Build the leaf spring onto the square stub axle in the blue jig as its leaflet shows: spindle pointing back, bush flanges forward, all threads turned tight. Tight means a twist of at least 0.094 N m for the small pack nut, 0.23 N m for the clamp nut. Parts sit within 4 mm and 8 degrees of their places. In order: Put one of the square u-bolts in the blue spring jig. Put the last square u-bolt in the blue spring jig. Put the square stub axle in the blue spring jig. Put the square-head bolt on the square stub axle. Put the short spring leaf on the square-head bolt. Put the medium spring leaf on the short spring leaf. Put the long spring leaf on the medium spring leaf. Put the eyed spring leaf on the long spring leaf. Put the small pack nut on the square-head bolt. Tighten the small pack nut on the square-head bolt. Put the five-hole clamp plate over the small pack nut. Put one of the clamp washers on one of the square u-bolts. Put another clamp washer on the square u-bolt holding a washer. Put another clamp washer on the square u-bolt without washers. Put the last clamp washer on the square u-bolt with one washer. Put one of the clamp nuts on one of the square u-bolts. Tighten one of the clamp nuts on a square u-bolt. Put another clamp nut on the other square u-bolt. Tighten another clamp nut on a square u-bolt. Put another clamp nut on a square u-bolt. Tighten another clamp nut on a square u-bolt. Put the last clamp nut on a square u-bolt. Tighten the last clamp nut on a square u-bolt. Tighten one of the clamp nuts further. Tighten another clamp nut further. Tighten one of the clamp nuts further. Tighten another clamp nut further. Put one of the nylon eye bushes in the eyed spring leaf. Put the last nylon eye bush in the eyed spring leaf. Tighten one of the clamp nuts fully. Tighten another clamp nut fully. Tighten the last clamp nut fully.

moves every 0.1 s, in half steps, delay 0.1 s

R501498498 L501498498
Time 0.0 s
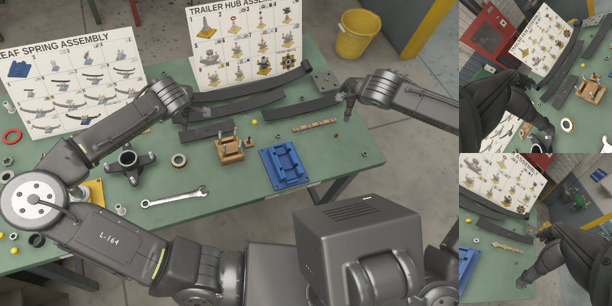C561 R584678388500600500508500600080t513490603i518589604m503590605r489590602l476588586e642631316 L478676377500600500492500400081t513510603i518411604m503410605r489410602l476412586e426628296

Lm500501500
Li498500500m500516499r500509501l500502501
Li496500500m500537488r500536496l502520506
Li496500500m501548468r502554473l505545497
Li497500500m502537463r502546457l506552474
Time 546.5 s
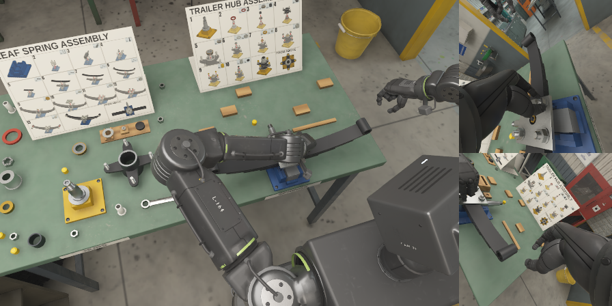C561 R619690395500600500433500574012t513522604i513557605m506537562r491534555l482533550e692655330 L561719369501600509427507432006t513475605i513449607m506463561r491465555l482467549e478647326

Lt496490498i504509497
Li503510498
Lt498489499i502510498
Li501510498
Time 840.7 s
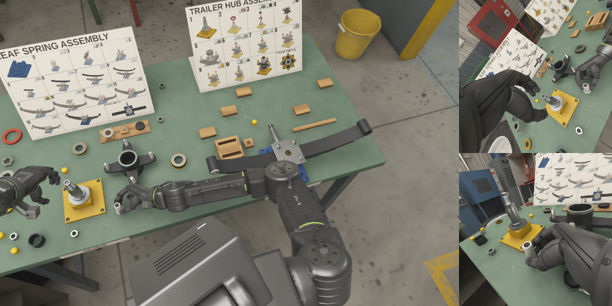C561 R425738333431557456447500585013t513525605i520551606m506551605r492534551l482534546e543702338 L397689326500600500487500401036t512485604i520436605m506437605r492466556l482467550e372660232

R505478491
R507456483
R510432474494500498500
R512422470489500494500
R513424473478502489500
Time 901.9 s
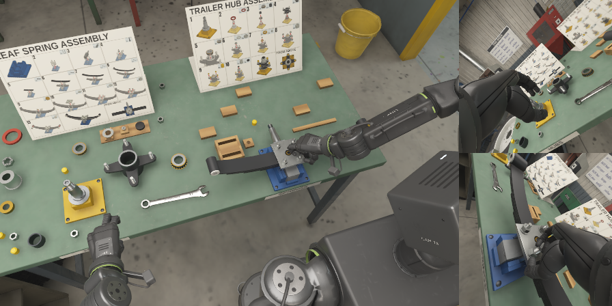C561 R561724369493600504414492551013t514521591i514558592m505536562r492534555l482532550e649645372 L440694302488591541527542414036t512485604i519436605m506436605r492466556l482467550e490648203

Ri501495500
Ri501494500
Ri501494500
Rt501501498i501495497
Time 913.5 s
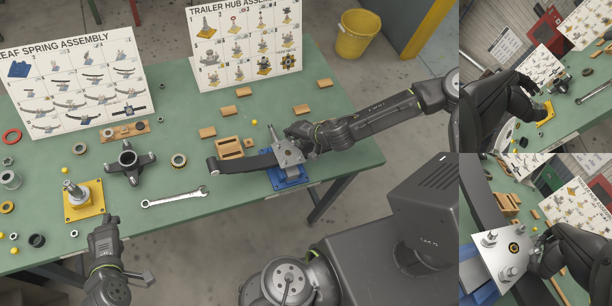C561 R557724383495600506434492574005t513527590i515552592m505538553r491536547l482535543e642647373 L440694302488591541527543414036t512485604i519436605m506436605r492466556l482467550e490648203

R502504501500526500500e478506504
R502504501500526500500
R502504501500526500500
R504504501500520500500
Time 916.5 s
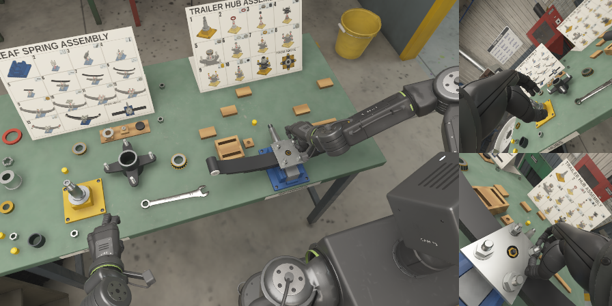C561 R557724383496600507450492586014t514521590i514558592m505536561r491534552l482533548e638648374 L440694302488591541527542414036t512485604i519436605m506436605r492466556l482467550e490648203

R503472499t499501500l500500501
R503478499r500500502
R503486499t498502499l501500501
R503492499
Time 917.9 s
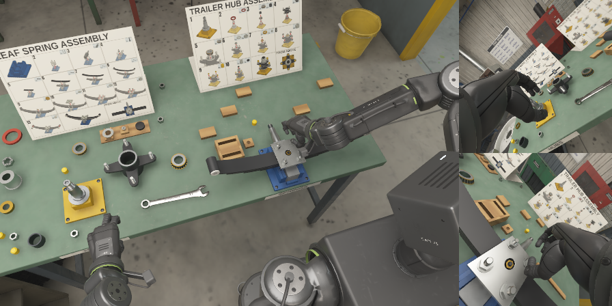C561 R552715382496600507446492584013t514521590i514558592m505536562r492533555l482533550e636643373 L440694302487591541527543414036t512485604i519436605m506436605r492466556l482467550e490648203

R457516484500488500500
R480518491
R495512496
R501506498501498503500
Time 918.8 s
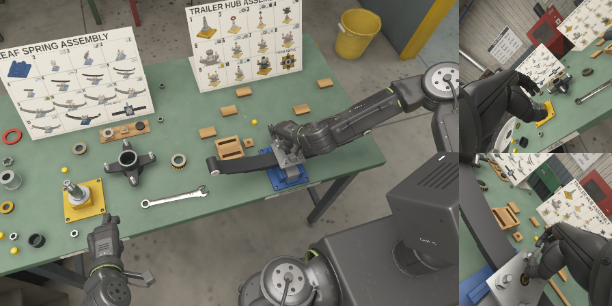C561 R544719379495600507440492580013t514521590i514558592m505536562r492533555l482533550e628645374 L440694302488591541527542414036t512485604i519436605m506436605r492466556l482467550e490648203

R503524497500498500500
R503530497498496499500
R503526499
R503516499
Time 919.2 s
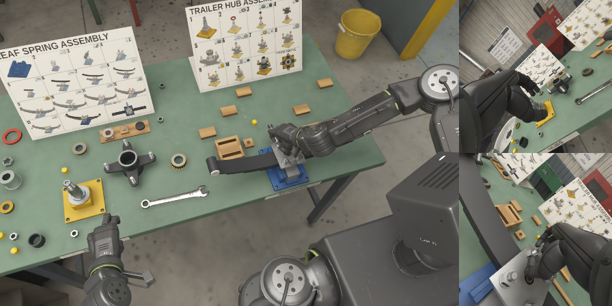C561 R544722379495600506439492579013t514521590i514558592m505536562r492533555l482533550e628647374 L440694302488591541527542414036t512485604i519436605m506436605r492466556l482467550e490648203

hold
hold
Rt500502501i500497500
Rt500505501i500495500
Rt500505500i500495500
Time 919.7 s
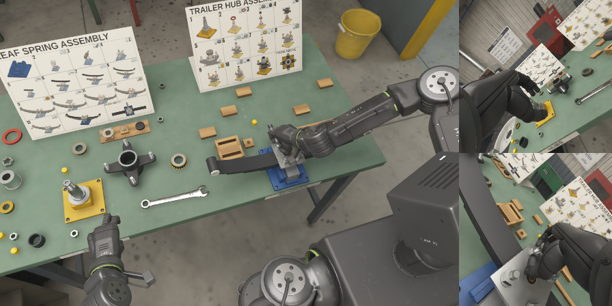C561 R545724379495600506439493579013t514521590i514558592m505536561r492533555l482533550e628649374 L440694302487591541527542414036t512485604i519436605m506436605r492466556l482467550e490648203

Ri501495500
Ri501494500
Rt500502498i501495497l500500499
Rt502513493i503486491m500500499r500501498l500500498
Rt503522487i505479484m500500497r500500497
Rt503523485i505478482l501500498
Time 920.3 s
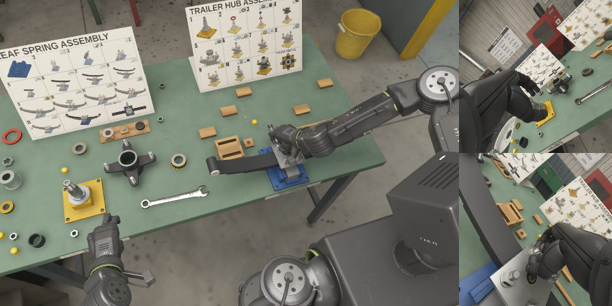C561 R544724379495600506439493579005t514526590i515551592m505536560r492534555l482533550e628649374 L440694302488591541527542414036t512485604i519436605m506436605r492466556l482467550e490648203

R501500496t504525484i506476482m500500497r500500498l501500498
Rm500500497r500500498
Rr500500498l500500498
Ri506475481m500500497r500500498l500500498
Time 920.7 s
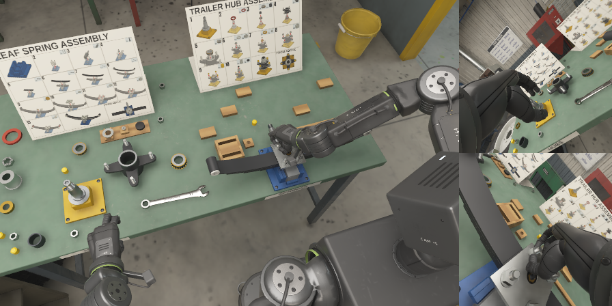C561 R545724379495600506439493579005t515527590i515552592m505536557r492534552l483533547e628649374 L440694302487591541527542414036t512485604i519436605m506436605r492466556l482467550e490648203

hold
Rr500500498l500500498
hold
Ri506475480m500501499r500501498l500501498
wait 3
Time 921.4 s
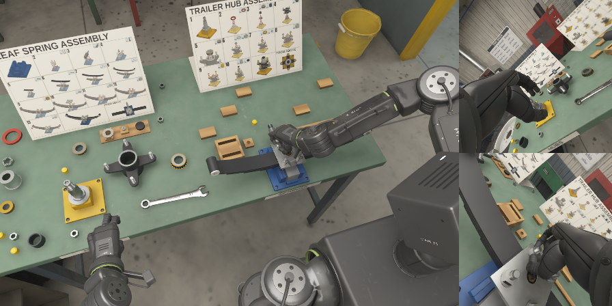C561 R545724379495600506439493579005t515527590i515552592m505537553r492535547l482535543e628649374 L440694302487591541527542414036t512485604i519436605m506436605r492466556l482467550e490648203

Rr500501499l500501499
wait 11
R499502497502508501500
R499504497501516503500
R499504497501524503500e477506499
R499504497500526500500
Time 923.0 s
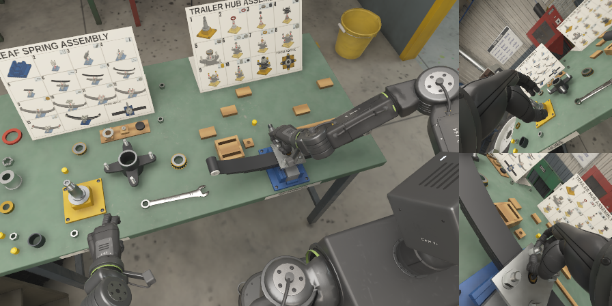C561 R545724379495600506444492582005t514527590i515552592m505537553r492535547l482535543e627649374 L440694302487591541527543414036t512485604i519436605m506436605r492466556l482467550e490648203

R499504497500526500500
R501504498500526500500
R501504498
R501504498500510500500
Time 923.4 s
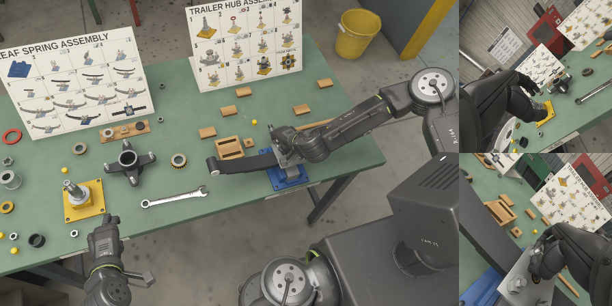C561 R544724379496600507457492590005t512527590i515552592m505537553r492535547l482535543e623650374 L440694302487591541527542414036t512485604i519436605m506436605r492466556l482467550e490648203

hold
hold
R503504499501514498500e478488495
R504506499501524498500e465478491
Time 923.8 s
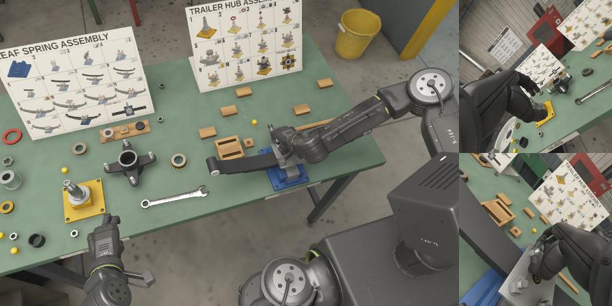C561 R544724379496600507459492591005t511527590i515552592m505537553r492535547l482535543e622650374 L440694302487591541527543414036t512485604i519436605m506436605r492466556l482467550e490648203

R504506501501524498500
hold
hold
Rt510524484r499501500
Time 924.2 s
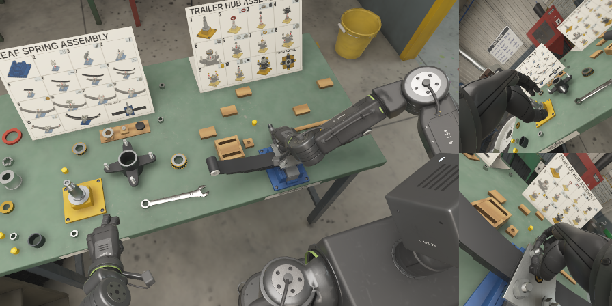C561 R544724379498600508469492595005t510527590i516552592m505537553r492535547l482535543e618647373 L440694301488590541527543414036t512485604i519436605m506436605r492466556l482467550e490648203

hold
hold
R506506502500510500500
R508508502498516499500
R508508502498516499500
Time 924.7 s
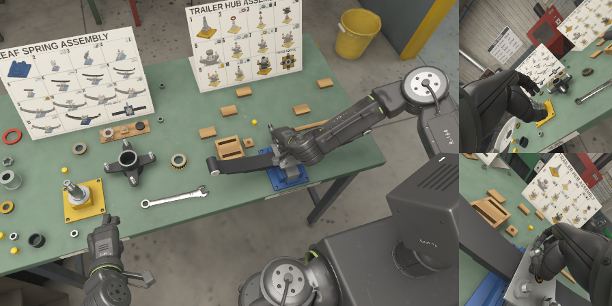C561 R544724379498600508471492595005t510527590i516552592m505537553r491536547l482535542e617647373 L440694301488590541527543414036t512485604i519436605m506436605r492466556l482467550e490648203

Rt511525484i505475480
hold
hold
R510508503500498500500t507514493i502485491
R510508503502494501500t500501500i500499500
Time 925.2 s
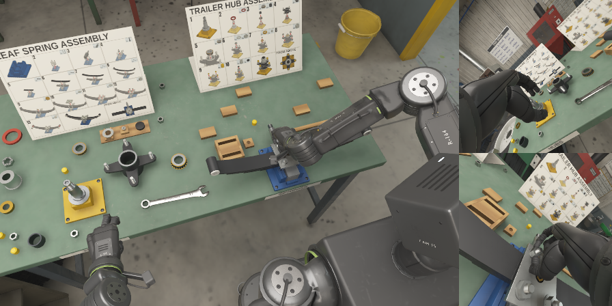C561 R544724379498600507475493597005t509527590i516552592m505537553r491536547l482535542e617648373 L440694301488590541527543414036t512485604i519436605m506436605r492466556l482467550e490648203

R511508504502490501500t500499500i500501500
R510508503500488500500t499498500i501502500
R508506502500486500500t499497500i501503500
R506506502500488500500t499496501i500503501
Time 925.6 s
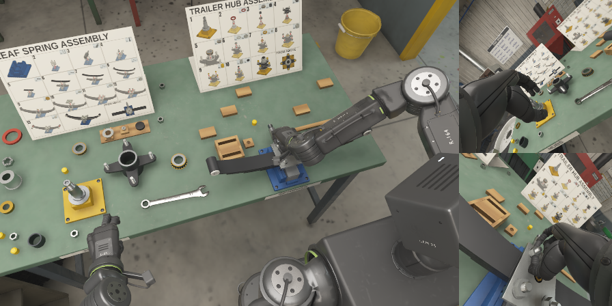C561 R545724379497600508469492595006t511526589i516553592m505537553r491536547l482535542e619648373 L440694301488591541527543414036t512485604i519436605m506436605r492466556l482467550e490648203

R504504499500492500500t500493502i499506501m500499503r500498502l500499503
Rt502495502i498506501m500500505r501497503
R503502499t504496502m500500505r500499505l501498505
R503500499t504497502i498501500m500500505r500500503l500499502
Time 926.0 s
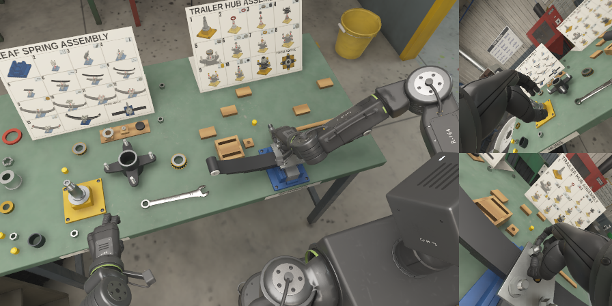C561 R545725380497600507464492593012t510522589i516558592m505537556r491534549l481534544e620648373 L440694302488591541527542414036t512485604i519436605m506436605r492466556l482467550e490648203

R503494499t505497502i499499499m500500504r500500502e496492499
R503484499m500500504r500500502l500500501e499484497
R503476499t503498501m500500502
R503472499t500501500i500499500r500500502
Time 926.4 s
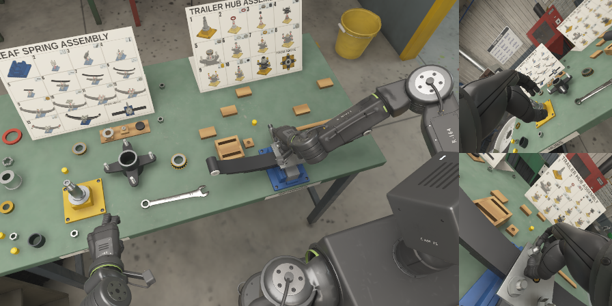C561 R545724380497600507464492593015t515520591i514559592m505537561r492534552l481533547e620646373 L440694302488591541527542414036t512485604i519436605m506436605r492466556l482467550e490648203

R503476499t499501499r500500502l501500501
R503486499t498502499l500500501
Rr500500502l500500501
Rr500500501l500500501
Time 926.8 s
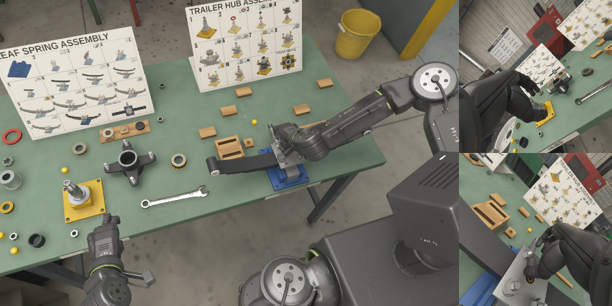C561 R545720379497600507464492593014t515520591i514558592m505537562r492534554l482533548e621644373 L440694302487591541527543414036t512485604i519436605m506436605r492466556l482467550e490648203

hold
R503498499
Rl501500501
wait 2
R504482487500490500500
R509468471500480500500
R517468447500470500500
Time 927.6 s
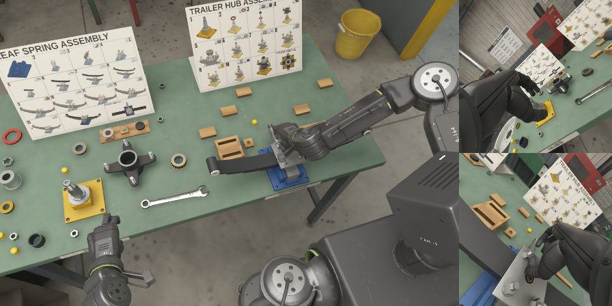C561 R545719379497600507463492593013t514521590i514558592m505537562r492534556l483533550e621643373 L440694302488591541527542414036t512485604i519436605m506436605r492466556l482467550e490648203

R523484428500466500500e524480497
R520504431500468500500e513490498
R514516450498476499500
R508518473498484499500
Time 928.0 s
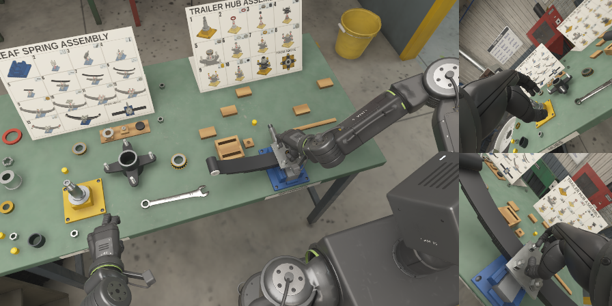C561 R548715369496600507446492584013t514521590i514558592m505537562r492534556l483533550e626640372 L440694302488591541527543414036t512485604i519436605m506436605r492466556l482467550e490648203

R506514487
hold
hold
R503500499
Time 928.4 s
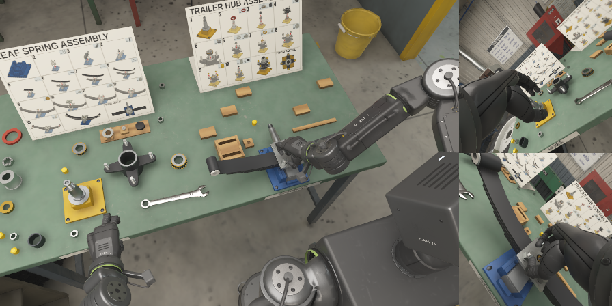C561 R549718365495600506440492580013t514521590i514558592m505537562r492534556l483533550e626641373 L440694302488591541527542414036t512485604i519436605m506436605r492466556l482467550e490648203

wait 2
R502512501
R502526501499502502500
R503532499
R503528499
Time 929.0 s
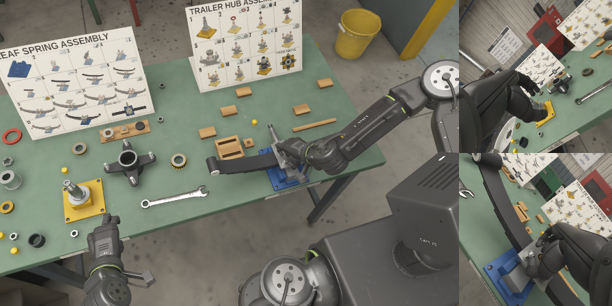C561 R549720365495600506440492580013t514521590i514558592m505537562r492534556l483533550e626643373 L440694302488591541527542414036t512485604i519436605m506436605r492466556l482467550e490648203

R503516499502502501500
hold
Rm500500501
hold
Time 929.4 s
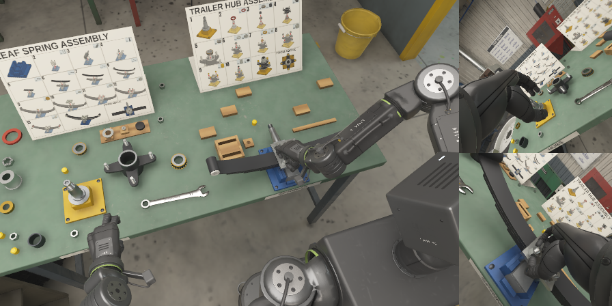C561 R549724365495600506442492581013t514521590i514558592m505537562r492534556l483533550e625646374 L440694302488591541527542414036t512485604i519436605m506436605r492466556l482467550e490648203

Rt500502500i500497500
Rt501505500i501495500
hold
Rt500503500i500495500
Rt500498500i500497500
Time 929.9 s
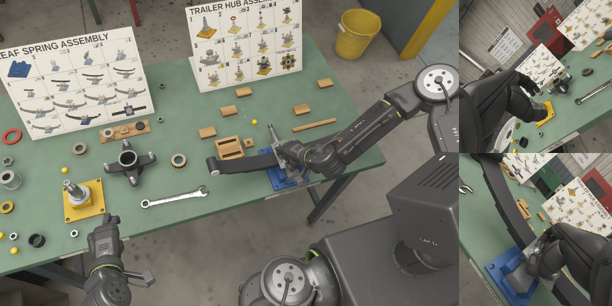C561 R549724365495600506442492581008t515524590i515554592m505537562r492534556l483533550e625646374 L440694302488591541527542414036t512485604i519436605m506436605r492466556l482467550e490648203

Rt500504498i501494497m500500499r500500499l500500499
Rt501514493i503486491m500500497r500500498l500500498
Rt503523487i505479485
Rt503525485i505478484m500500497r500500497l500500498
Rt504526484i506477483m500500497l500500498
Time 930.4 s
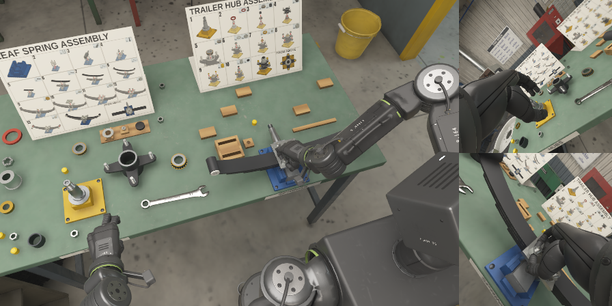C561 R549724365495600506442492581007t515525590i515552591m505537559r492534554l482533548e625646374 L440694302488591541527542414036t512485604i519436605m506436605r492466556l482467550e490648203

Ri506476482r500500498
Rm500500497r500500498l501500498
R501500498500500500500r500500498
hold
Rt503525483m500500498r500500498l500500498
hold
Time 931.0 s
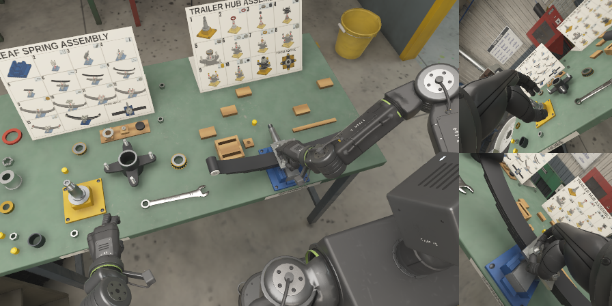C561 R549724365495600506441492581006t515526591i515552592m505537554r492533550l482533545e625646374 L440694302488591541527542414036t512485604i519436605m506436605r492466556l482467550e490648203

hold
Rm500501499r500501498l500501499
hold
hold
hold
hold
Rr499501499l500501499
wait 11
R501502498502510501500
R501502498502518501500e479502500
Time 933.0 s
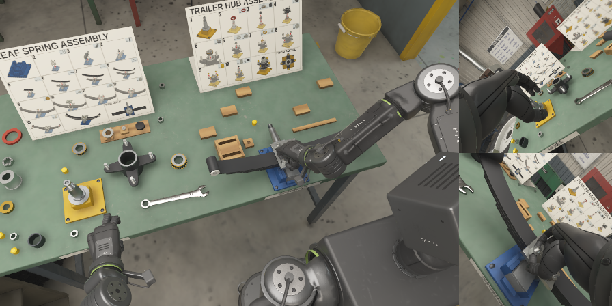C561 R549724365495600506442492581006t515526591i515552592m505538553r491535547l482535542e625646374 L440694302488591541527542414036t512485604i519436605m506436605r492466556l482467550e490648203

R501502498500524500500e466492494
R501502498500526500500e457480489
R500502500500528500500
R500502500502526501500
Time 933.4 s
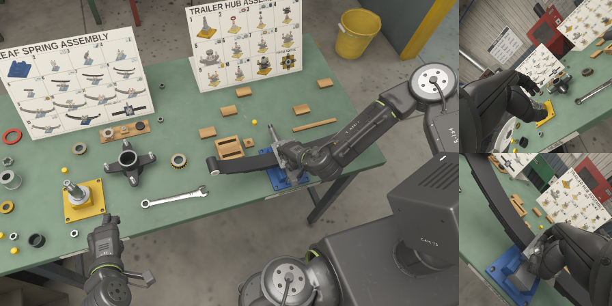C561 R549724365496600506452492587006t513526591i515552592m505538553r491535547l482535542e620644373 L440694302487591541527543414036t512485604i519436605m506436605r492466556l482467550e489648203

R503502499502518501500
Rt507525482r500501500
hold
R503502499500502500500
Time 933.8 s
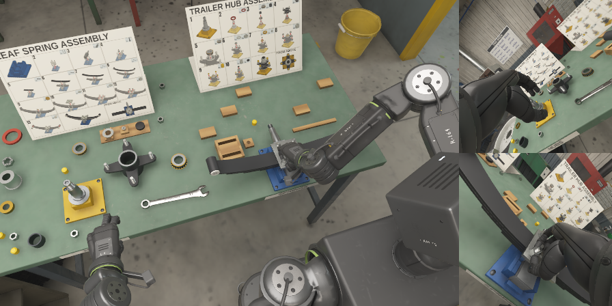C561 R549724365497600507462492592006t511526591i515552592m505538553r491536547l482535542e617644372 L440694302488591541527542414036t512485604i519436605m506436605r492466556l482467550e490648203

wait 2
R502504501500512500500e479488493
R504504501500522500500e464478487
R504504499500528500500e455472482
R504504499500528500500e456472480
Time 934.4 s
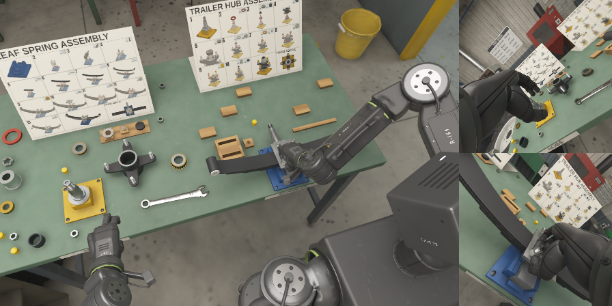C561 R549724365497600507465492593006t511526591i515552592m505538553r491536547l482535542e614642371 L440694302487591541527543414036t512485604i519436605m506436605r492466556l482467550e490648203

R506504502500520500500
hold
R506504500t510525481i505476482
hold
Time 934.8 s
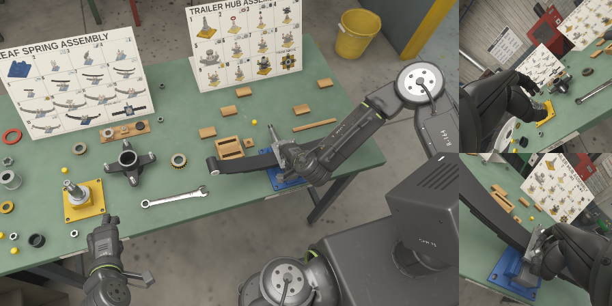C561 R548724365498600507479492597006t509526591i516552592m505538553r491536547l482535542e609638369 L440694301488591541527543414036t512485604i519436605m506436605r492466556l482467550e490648203

hold
R506504500500512500500e480492490
R508504502502522501500e466482481
R508504502502528501500e457478476
R508504502501528498500t512525481i505476483e464486480
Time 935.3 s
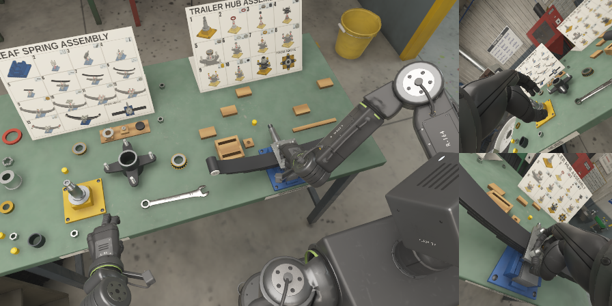C561 R548724365498600508484492598006t509526591i516552592m505538553r491536547l482535542e606637367 L440694301488591541527542414036t512485604i519436605m506436605r492466556l482467550e490648203

R508504500500522500500
R510504501500512500500
hold
hold
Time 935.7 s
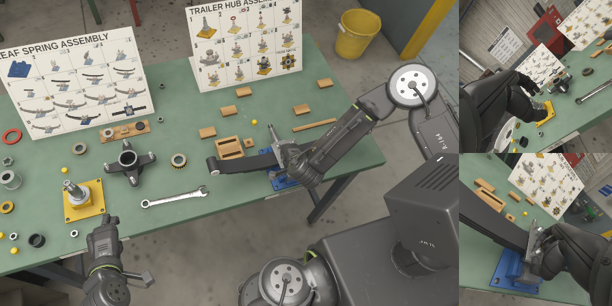C561 R548724365500600508496492600006t509526591i516552592m505538553r491536547l482535542e602635365 L439694301488591541527542414036t512485604i519436605m506436605r492466556l482467550e490648203

R512504502500498500500t510521486i502481488
R514504502500492500500t504508497i500493497
R514504502500488500500t500499500i499500500
R512504502500486500500t499498500i500501500
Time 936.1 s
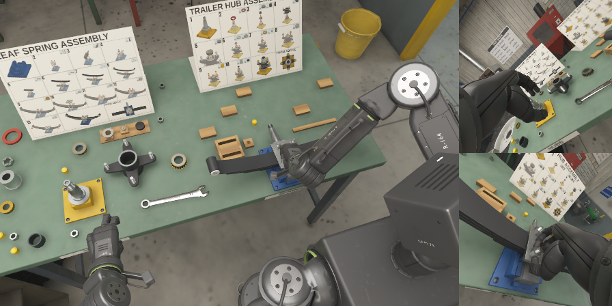C561 R549724365499600508492492599006t510526591i517552592m505538553r491536547l482535542e603634365 L440694301488591541527543414036t512485604i519436605m506436605r492466556l482467550e490648203

R508504500500486500500t498498500i500502500
R504502499500488500500t498497500i500503500
R501500498500492500500t499493501i499506500m500500501r500499501l500499501
Rt502493501i499504500m500499504r500498503l501498502
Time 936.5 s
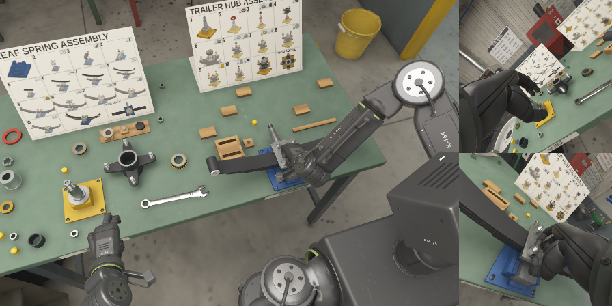C561 R550724366499600508485492598009t509524590i516555592m505538553r491536547l482535542e605634366 L440694302488591541527542414036t512485604i519436605m506436605r492466556l482467550e490648203

Rt505494501i499502500m500498506r500499505l500499503
Rt506497501m500499506r500499504l501498504
R503492499t505499500m500500505l500499505
R503482499t504500500r500500502
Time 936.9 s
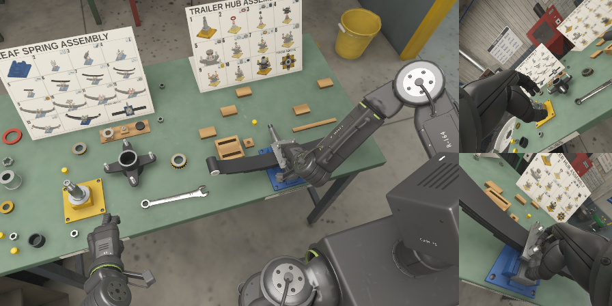C561 R550724365499600508484492598015t512519590i515558592m505536559r491534551l482533545e605634366 L440694302488591541527543414036t512485604i519436605m506436605r492466556l482467550e490648203

R503474499i499500500m500500502r500500502
R503472499t499502500
R503478499m500500501r500500502l501500501
R503486499
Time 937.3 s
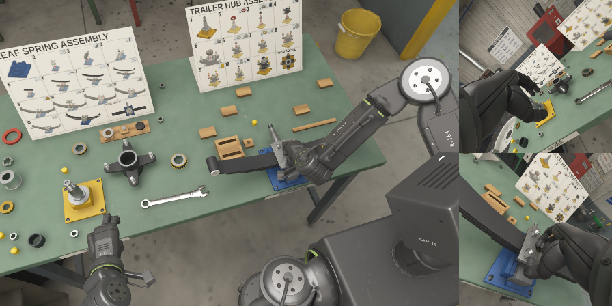C561 R550720365499600508483492598015t515520590i514558592m505536562r491534554l482533549e607632366 L440694302488591541527542414036t512485604i519436605m506436605r492466556l482467550e490648203

Rr500500502
Rr500500501
hold
hold
R513480504e512480495
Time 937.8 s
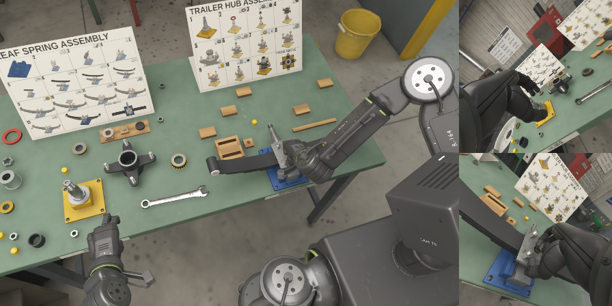C561 R550719365499600508484492598014t514521591i514558592m505537562r492534555l482533550e608631365 L440694302488591541527542414036t512485604i519436605m506436605r492466556l482467550e490648203

R526460510500498500500t500497500i500503500
R556446522498492499500t499492501i499508500
R582446532498484499500t498488501i498512500
R604452541496478499500e646458496
